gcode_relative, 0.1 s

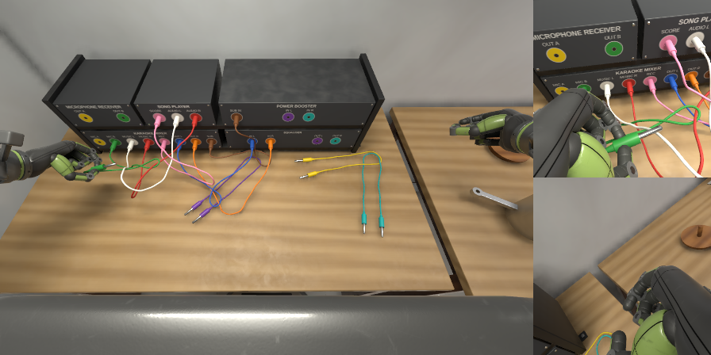R 463 -428 262, 54 52 -67, 56 -81 -18, 14, tips 17 27 106, 17 68 108, 6 44 74, -10 40 66, -22 39 59. L 401 420 164, 1 -52 -85, -97 -20 11, 1, tips 19 -35 106, 19 -55 108, 7 -46 60, -10 -44 54, -22 -42 50. Base. Head 0 58. Camera 89 0 640, 53 0 -85, 0 -100 0

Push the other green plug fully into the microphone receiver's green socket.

T1 G91 G1 X0.0 Y0.0 Z0.0 A0.0 B0.0 C0.0 S14.3
T2 G91 G1 X3.2 Y0.0 Z-0.1 A-0.2 B0.2 C4.6 S0.0
